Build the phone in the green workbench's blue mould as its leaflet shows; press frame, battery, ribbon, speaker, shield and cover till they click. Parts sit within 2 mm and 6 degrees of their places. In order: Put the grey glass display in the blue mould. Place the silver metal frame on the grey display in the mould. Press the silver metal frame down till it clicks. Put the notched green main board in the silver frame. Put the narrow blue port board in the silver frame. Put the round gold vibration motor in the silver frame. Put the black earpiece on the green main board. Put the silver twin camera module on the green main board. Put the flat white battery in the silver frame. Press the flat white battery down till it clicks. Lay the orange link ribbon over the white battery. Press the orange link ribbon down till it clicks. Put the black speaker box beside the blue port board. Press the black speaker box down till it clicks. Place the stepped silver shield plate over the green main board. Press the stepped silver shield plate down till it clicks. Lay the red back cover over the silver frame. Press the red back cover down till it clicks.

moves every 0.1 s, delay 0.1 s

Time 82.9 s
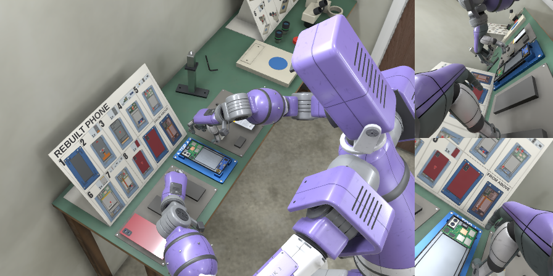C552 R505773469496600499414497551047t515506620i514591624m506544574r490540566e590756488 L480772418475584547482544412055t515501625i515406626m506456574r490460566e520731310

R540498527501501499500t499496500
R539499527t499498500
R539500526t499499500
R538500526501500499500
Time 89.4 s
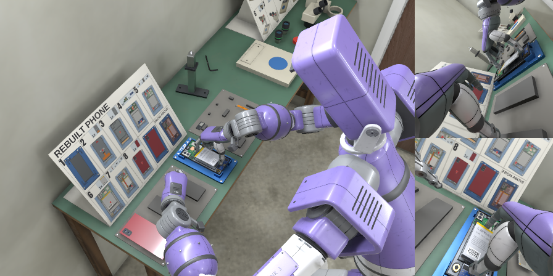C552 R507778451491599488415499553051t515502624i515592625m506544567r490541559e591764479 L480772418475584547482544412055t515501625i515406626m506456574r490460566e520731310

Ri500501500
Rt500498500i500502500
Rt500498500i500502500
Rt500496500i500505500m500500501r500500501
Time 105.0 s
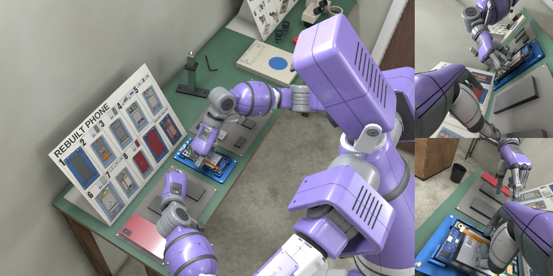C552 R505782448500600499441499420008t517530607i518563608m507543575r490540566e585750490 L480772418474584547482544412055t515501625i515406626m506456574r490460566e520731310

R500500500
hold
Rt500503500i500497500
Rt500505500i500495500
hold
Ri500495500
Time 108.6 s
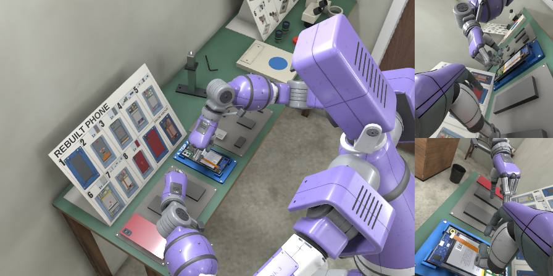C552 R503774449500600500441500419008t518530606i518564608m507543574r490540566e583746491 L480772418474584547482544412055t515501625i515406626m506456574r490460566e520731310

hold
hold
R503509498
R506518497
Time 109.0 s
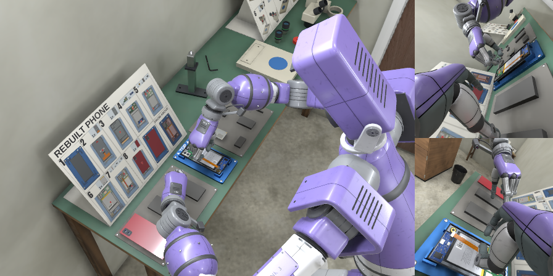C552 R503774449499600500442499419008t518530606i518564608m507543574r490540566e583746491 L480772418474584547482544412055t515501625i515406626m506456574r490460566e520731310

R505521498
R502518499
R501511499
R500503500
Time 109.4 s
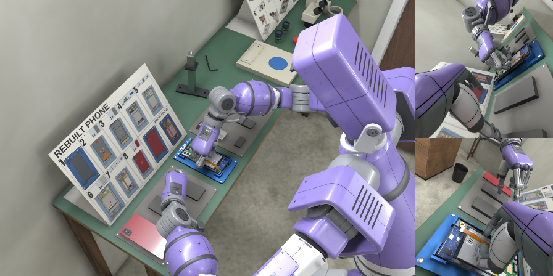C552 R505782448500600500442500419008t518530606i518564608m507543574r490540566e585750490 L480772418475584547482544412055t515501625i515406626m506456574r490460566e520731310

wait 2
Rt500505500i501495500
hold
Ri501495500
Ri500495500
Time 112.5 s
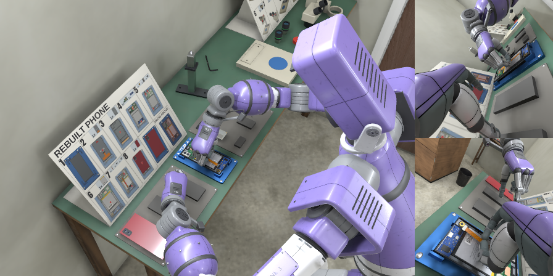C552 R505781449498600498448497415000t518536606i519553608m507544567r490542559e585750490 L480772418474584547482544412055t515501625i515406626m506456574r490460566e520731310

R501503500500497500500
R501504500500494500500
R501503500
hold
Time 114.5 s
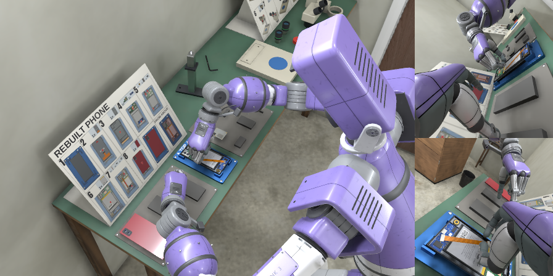C552 R502779450498600498452498412004t518534606i518560608m506543574r490541566e581747489 L480772418474584547482544412055t515501625i515406626m506456574r490460566e520731310

hold
R500493500500496500500t500497500i500503499
R501487500500492500500
R502487499500486500500i500503500
R503492497500481500500
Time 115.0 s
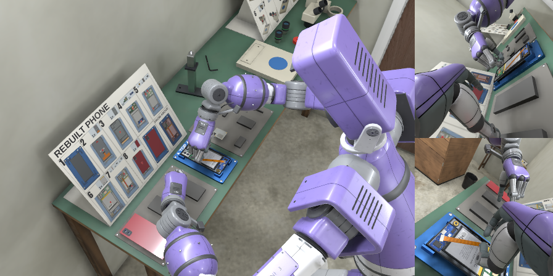C552 R503775450498600498460497408007t518531606i518563607m506543574r490541566e579744489 L480772418474584547482544412055t515501625i515406626m506456574r490460566e520731310

R504496496500480500500
R504499497500481500500
R503500499500488500500
hold
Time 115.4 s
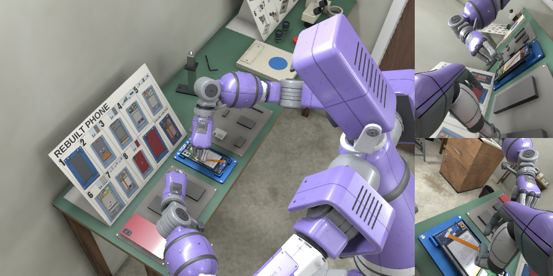C552 R504774449499600498487497401008t518531606i518564608m506543574r490541566e574741487 L480772418474584547482544412055t515501625i515406626m506456574r490460566e520731310

hold
hold
R504505499501498499500
R508510499501497499500
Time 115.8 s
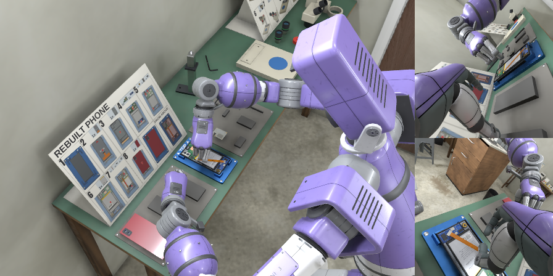C552 R505774449500600498490498401008t518531606i518564608m506543574r490541566e574742487 L480772418474584547482544412055t515501625i515406626m506456574r490460566e520731310

R509514499501497499500
R507517499501497499500
R504515500e502503501
R501511500
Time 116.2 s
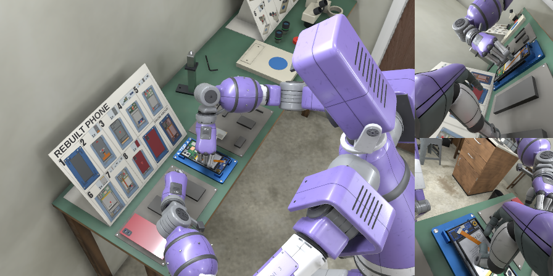C552 R508781448501600499494500400008t518531606i518564608m506543574r490541566e576744487 L480772418475584547482544412055t515501625i515406626m506456574r490460566e520731310

R500506500
hold
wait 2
Rt500505500i500495500
hold
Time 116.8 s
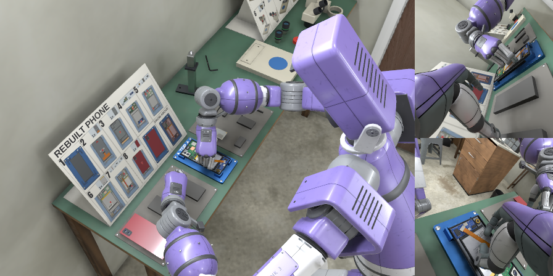C552 R508783448501600499493499400008t518531606i518564608m506543574r490541566e576744487 L480772418474584547482544412055t515501625i515406626m506456574r490460566e520731310

Ri500495500
Ri501495500
Ri501495500
Rt500501500i501495500
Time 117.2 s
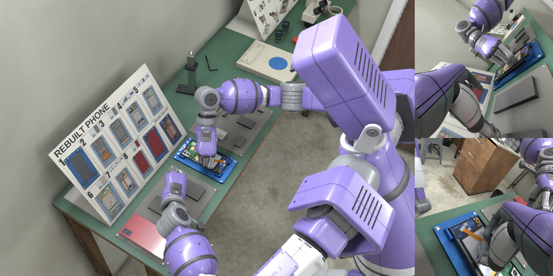C552 R508783448501600499493499400000t518536606i519557608m506543574r490541566e576744487 L480772418474584547482544412055t515501625i515406626m506456574r490460566e520731310

Rt500502500i500495499
Rt500503500
Rt500503500
Rt500504500
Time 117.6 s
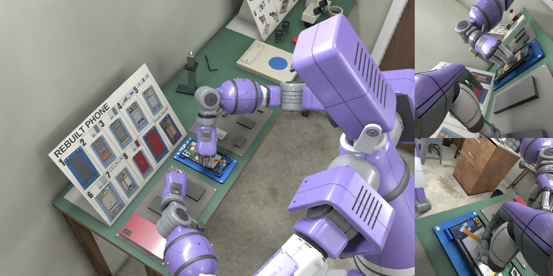C552 R508783448501600499493499400000t518538606i519552608m506543574r490541566e576744487 L480772418474584547482544412055t515501625i515406626m506456574r490460566e520731310

Rt500504500
Rt500504500
Rt500501499i500498499
Rt501502498i501496498m500500497r500500497
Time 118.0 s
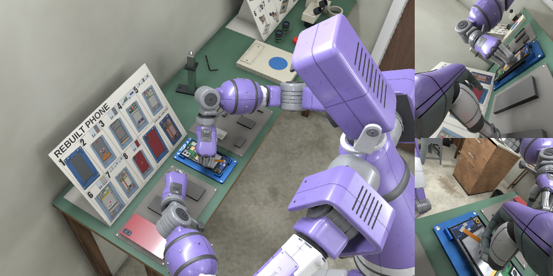C552 R508782448501600499493499400000t517541607i519553608m506543574r490541566e576744487 L480772418474584547482544412055t515501625i515406626m506456574r490460566e520731310

hold
Rm500500497r500500497
Rt500502499m500500497r500500497
Rm500500497r500500497
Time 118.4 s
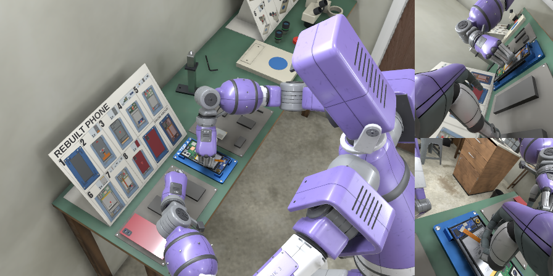C552 R508783449501600499493499400000t518540606i520551607m506543570r490541562e576744487 L480772418474584547482544412055t515501625i515406626m506456574r490460566e520731310

Rm500500497
Rt500501499i500499499
Rt500497500i499504500m500500502r500500502
Rt500492502i498510500m500500502r500500505
Rt500491501i498511500m500500502r500500506
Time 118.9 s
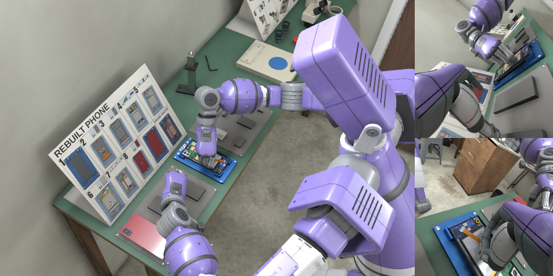C552 R508783448501600499493499400000t518539606i519553607m506543569r490541561e576744487 L480772418474584547482544412055t515501625i515406626m506456574r490460566e520731310

Rm500500502
Rt500494500m500500502r500500502
Rt500496500m500500502
Rm500500502
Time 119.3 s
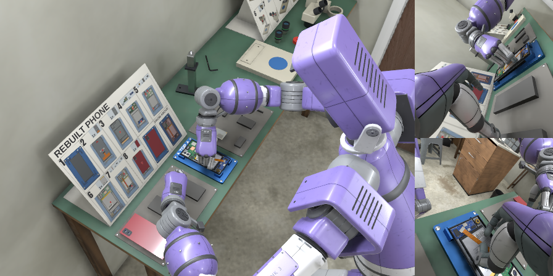C552 R508782448501600499493499400008t517530606i518563607m507543571r490540566e576744487 L480772418474584547482544412055t515501625i515406626m506456574r490460566e520731310

R500495500m500500502
R500486500m500500502
R497480500t500501500
R494480500t500502500
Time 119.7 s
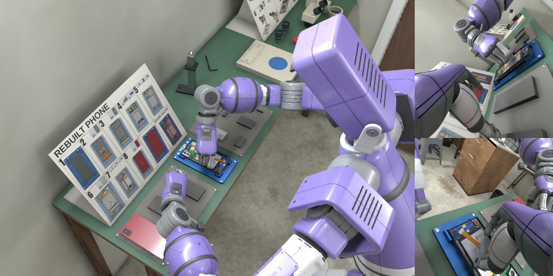C552 R508780448501600499493499400010t517528606i518563607m507543573r490540566e576744487 L480772418475584547482544412055t515501625i515406626m506456574r490460566e520731310

R494486500
R497494500
hold
hold
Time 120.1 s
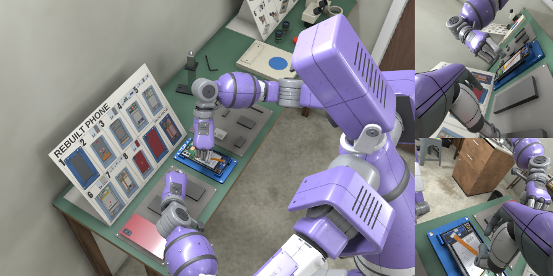C552 R506774449501600499493500400008t518530607i518563607m507543574r490540566e574740487 L480772418474584547482544412055t515501625i515406626m506456574r490460566e520731310

hold
R500500504501507500500
R500500508502512500500
R500500506501509500500
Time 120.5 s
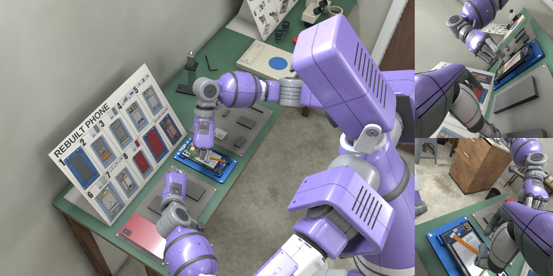C552 R506774450501600500487501401008t518530607i518563607m507543574r490540566e574741488 L480772418475584547482544412055t515501625i515406626m506456574r490460566e520731310

R500500502
hold
hold
R504510500
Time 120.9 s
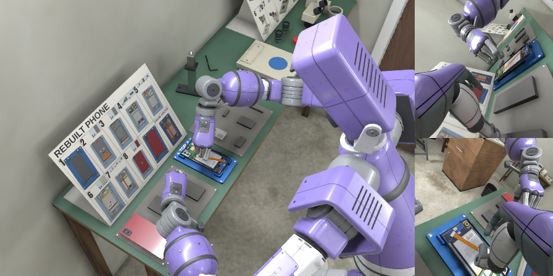C552 R506774451501600501481501402008t518530607i518563607m507543574r490540566e576741489 L480772418475584547482544412055t515501625i515406626m506456574r490460566e520731310

R507519500499501501500
R506521500
R502517500
R500511500
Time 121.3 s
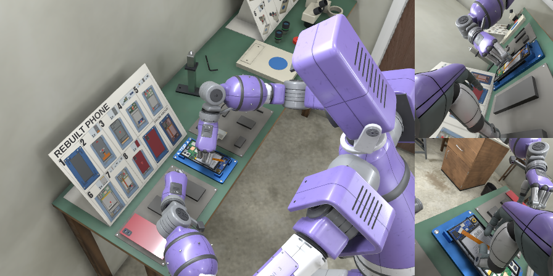C552 R508782451500600500480500402008t518530607i518563607m507543574r490540566e580746489 L480772418474584547482544412055t515501625i515406626m506456574r490460566e520731310

hold
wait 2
Rt500504500i501495500
hold
Rt500504500
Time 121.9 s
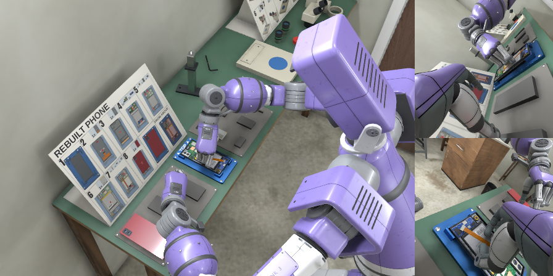C552 R508783451500600500480500402006t518532607i518561608m507543574r490540566e580746489 L480772418474584547482544412055t515501625i515406626m506456574r490460566e520731310

Ri500495500
Rt500502500
Rt500502500i500495501
Rt500503500i501495500
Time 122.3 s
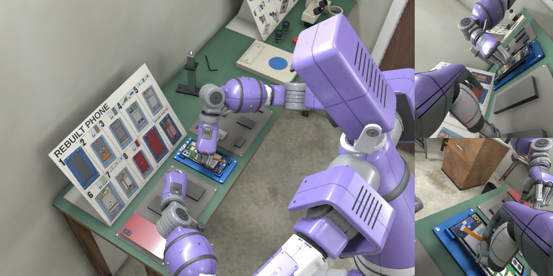C552 R508783451500600500480500402000t518535607i519556608m507543574r490540566e580746489 L480772418474584547482544412055t515501625i515406626m506456574r490460566e520731310

Rt500503500
Rt500500498i500498498
Rt500503497i500496497m500500497r500500497
hold
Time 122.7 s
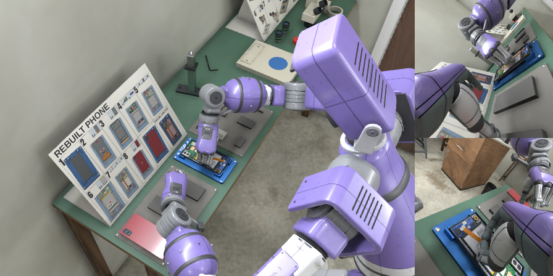C552 R508782451500600500480500402000t517537607i519553608m507543574r490540566e580746489 L480772418474584547482544412055t515501625i515406626m506456574r490460566e520731310

Rm500500497r500500497
Rm500500497r500500497
Rm500500497r500500497
Rm500500497r500500497
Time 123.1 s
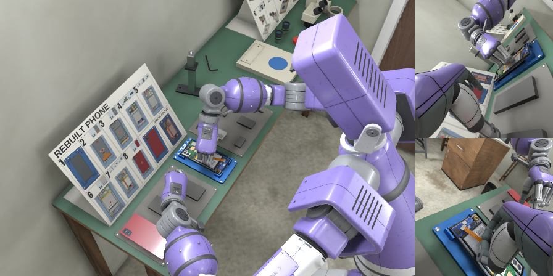C552 R508783451500600500480500402000t517536606i519553608m507543569r490541561e580746489 L480772418474584547482544412055t515501625i515406626m506456574r490460566e520731310

R500499500
R500496500m500501498r500501498
R500492500500501500500
R500488499500502500500
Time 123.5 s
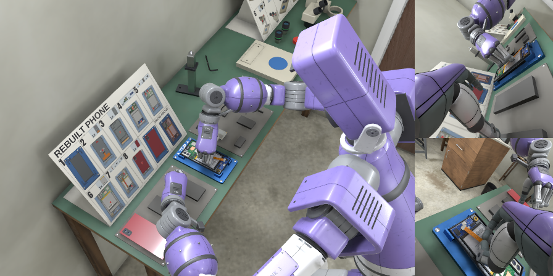C552 R508781451500600500480500402000t517536606i519553608m507544567r490541559e580746489 L480772418474584547482544412055t515501625i515406626m506456574r490460566e520731310

R498488499499506500500
R495490498499513500500
R493496497499517500500
R493501496499518501500
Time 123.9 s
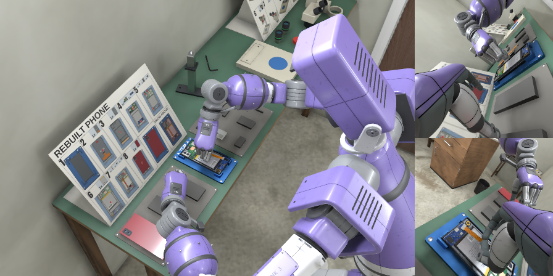C552 R507777450500600499467499406000t517536606i519553608m507544566r490542559e581745490 L480772418474584547482544412055t515501625i515406626m506456574r490460566e520731310

R494507497499516501500
R497512499500511501500e507506502
R499512499500506500500
hold
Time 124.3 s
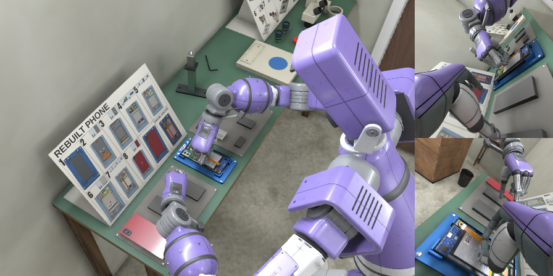C552 R505781449499600498448498415000t517536606i519553608m507544566r490542559e584749491 L480772418475584547482544412055t515501625i515406626m506456574r490460566e520731310

R500501500
hold
hold
R500502500500497501500
R500504500500494501500
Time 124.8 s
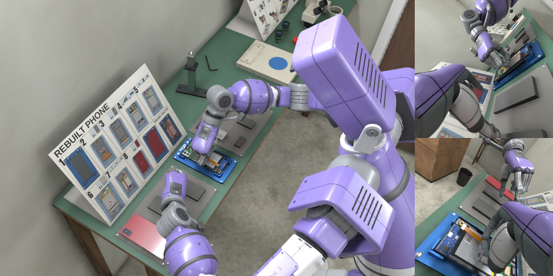C552 R505781449498600498448498414000t517536606i519553608m507544566r490542559e584749491 L480772418474584547482544412055t515501625i515406626m506456574r490460566e520731310

hold
R500501500
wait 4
Rt500502499i500499499m500499501r500500502
Rt500499500i499504500m499501503r500499505
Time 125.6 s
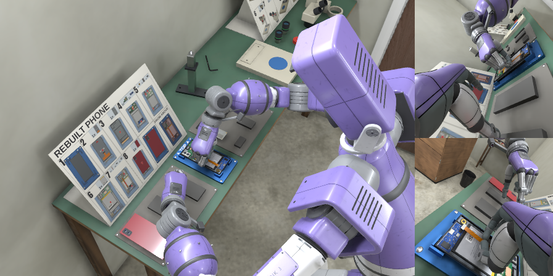C552 R505782449498600498453497412000t517536606i519553608m507544566r490542559e584749490 L480772418474584547482544412055t515501625i515406626m506456574r490460566e520731310

Rt500498500i499507500m499499507r500499506
Rt500497501r500499505
Rm500499504
Rm500500502
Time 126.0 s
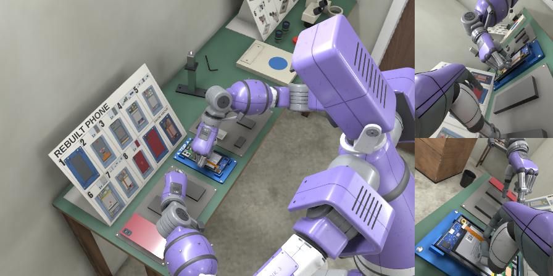C552 R505782449498600498453497412002t517534606i518559608m506543573r490540565e584749490 L480772418474584547482544412055t515501625i515406626m506456574r490460566e520731310

R499496500r500500501
R498492501
R494491503
R491493505
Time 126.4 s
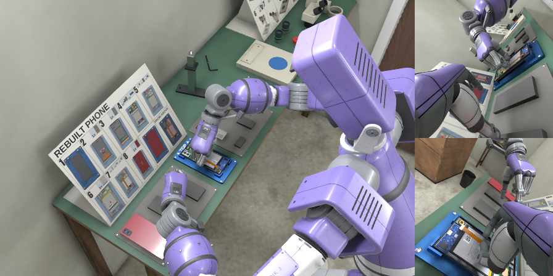C552 R504780449498600498453497412004t517534607i518560608m506543574r490540566e583748490 L480772418474584547482544412055t515501625i515406626m506456574r490460566e520731310

R493497503
hold
hold
hold
R501500500500511500500t500494501i499506500
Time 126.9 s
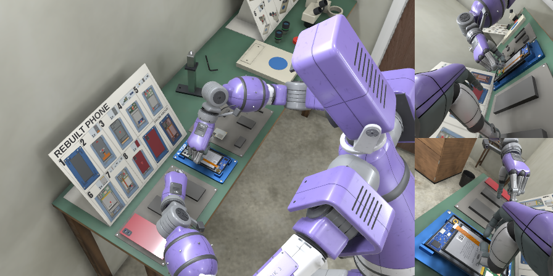C552 R502779450498600498453497412004t517533607i518560608m506543574r490540566e581747490 L480772418474584547482544412055t515501625i515406626m506456574r490460566e520731310

R502501500500523500500t500489500i499511500
R502501499500527500500t499487500i498514500
R502501499500527500500t499489501
R502501498499528500500t499494500
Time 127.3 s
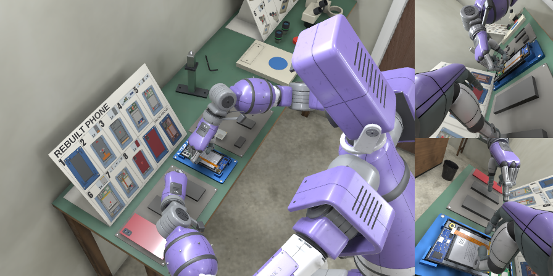C552 R502779450498600499431498428018t517524607i517570608m506543574r490540566e586750491 L480772418474584547482544412055t515501625i515406626m506456574r490460566e520731310

R502501499499528500500
R502501499500528500500
R502501499500527500500t500500499
R502501498500527500500
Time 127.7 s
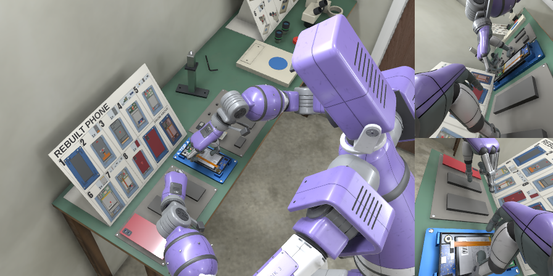C552 R503779450497600499405497467026t516518607i516575608m506543574r490540566e591756490 L480772418475584547482544412055t515501625i515406626m506456574r490460566e520731310

R501501498500527500500
R501501499500528499500
R502501499500528499500
R502501499501528500500
